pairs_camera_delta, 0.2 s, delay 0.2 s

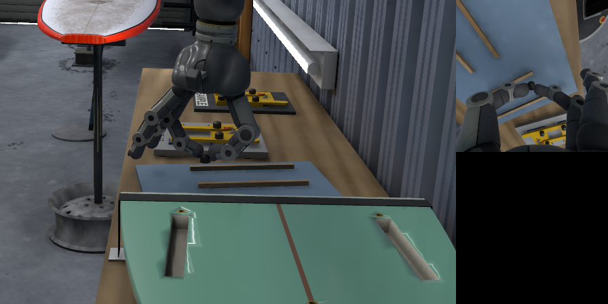R -35 6 1155, -10 94 31, -94 -19 28, 8, tips 0 -18 158, 30 100 173, 0 14 160, -30 101 173. Camera 414, 5 -95 -30

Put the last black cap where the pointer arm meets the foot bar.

position x=-20 y=-29 z=+89 rotation rx=+0.2 ry=-0.1 rz=-0.1 grip=-8 thumb thumb_x=+0 thumb_y=+3 thumb_z=-2 index index_x=+0 index_y=+0 index_z=+0 middle middle_x=+0 middle_y=-4 middle_z=-2 ring ring_x=+0 ring_y=-1 ring_z=+0
